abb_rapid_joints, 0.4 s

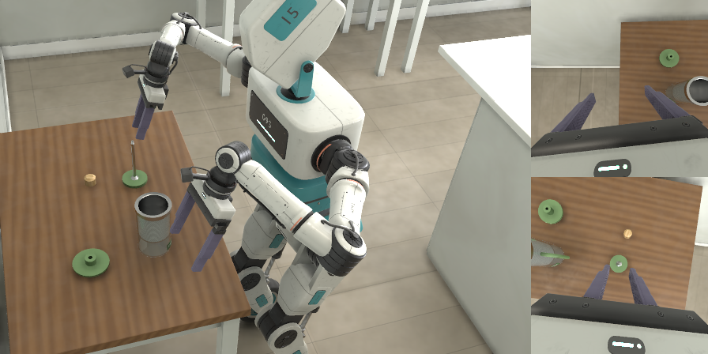R joints 90 71 -70 130 -93 99 67, 399 -298 1019, 29 -4 -96, -16 -99 -1, 46. L joints 101 56 -74 116 -94 98 59, 478 242 1090, 41 0 -91, 0 -100 0, 116. Torso joints 351. Base. Camera 892 1199 2244, -40 -63 -66, -88 47 8
T_ROB_R: MoveAbsJ [90.2,71.5,-69.9,130.3,-92.6,98.7,66.9], vmax, fine, tool0;
T_ROB_R: g_MoveTo 46.1;
T_ROB_L: MoveAbsJ [101.4,55.7,-73.5,116.2,-93.9,98.4,59.2], vmax, fine, tool0;
T_ROB_L: g_MoveTo 116.4;
Set_torso [350.6];
Set_base [0.0,0.0,0.0];

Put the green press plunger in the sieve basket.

T_ROB_R: MoveAbsJ [83.8,71.7,-73.5,130.1,-100.9,92.8,66.4], vmax, fine, tool0;
T_ROB_R: g_MoveTo 46.7;
